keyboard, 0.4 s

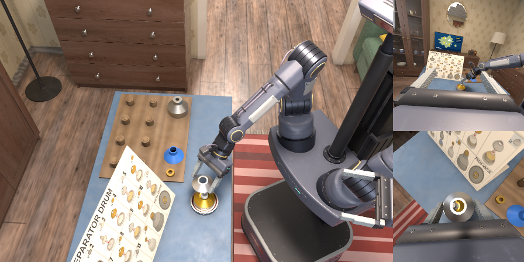R 18 1089 642, -41 83 -38, -68 0 74, 75. L 369 802 437, -96 7 27, 26 -8 96, 110. Base. Camera 1213, 0 78 62, 100 0 0

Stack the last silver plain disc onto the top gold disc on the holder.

R> d7 s13 q1 x11
